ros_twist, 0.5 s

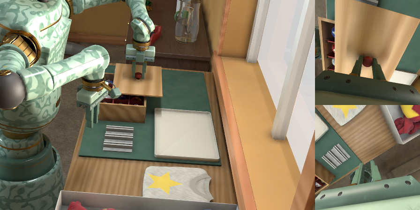R 349 -297 958, 0 0 -100, -29 -96 0, 20. L 430 187 886, -1 0 -100, 99 11 -1, 27. Base. Camera 602 -1516 1768, -4 86 -51, 99 10 9

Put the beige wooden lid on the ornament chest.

right_twist: {linear: {x: 0.000, y: 0.000, z: 0.000}, angular: {x: 0.00, y: 0.00, z: 0.00}}
right_gripper: {position: 0.020}
left_twist: {linear: {x: -0.096, y: -0.089, z: -0.005}, angular: {x: 0.00, y: 0.00, z: 0.00}}
left_gripper: {position: 0.000}
cmd_vel: {linear: {x: 0.000, y: 0.000}, angular: {z: 0.000}}
